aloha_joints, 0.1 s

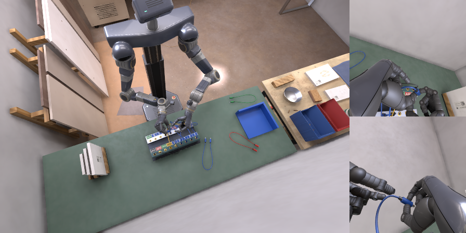R joints 41 20 -85 97 -81 -64 132, 574 -108 1133, 96 12 -23, 26 -67 70, 1, tips 18 35 106, 19 56 107, 7 45 62, -10 43 56, -22 42 51. L joints 28 56 -63 94 52 -53 88, 564 -54 1168, 0 -90 -43, -96 -12 24, 15, tips 15 -26 124, 15 -68 125, 6 -44 74, -10 -40 66, -21 -39 59. Torso joints 693. Base. Camera 821 -166 2131, -32 13 -94, 35 94 1
[0.482, 0.973, -1.105, 1.644, 0.902, -0.929, 1.532, 0.16, 0.015, -0.026, 0.124, 0.015, -0.068, 0.125, 0.006, -0.044, 0.074, -0.010, -0.040, 0.066, -0.021, -0.039, 0.059, 0.707, 0.355, -1.475, 1.685, -1.408, -1.114, 2.304, 0.01, 0.018, 0.035, 0.106, 0.019, 0.056, 0.107, 0.007, 0.045, 0.062, -0.010, 0.043, 0.056, -0.022, 0.042, 0.051, 0.693, 0.000, 0.000, 0.000]

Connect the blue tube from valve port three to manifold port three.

[0.473, 0.972, -1.106, 1.641, 0.893, -0.928, 1.538, 0.16, 0.015, -0.026, 0.124, 0.015, -0.068, 0.125, 0.006, -0.044, 0.074, -0.010, -0.041, 0.065, -0.021, -0.039, 0.059, 0.707, 0.355, -1.475, 1.686, -1.407, -1.113, 2.302, 0.00, 0.020, 0.050, 0.098, 0.022, 0.041, 0.096, 0.007, 0.045, 0.062, -0.010, 0.042, 0.056, -0.022, 0.042, 0.050, 0.693, 0.000, 0.000, 0.000]
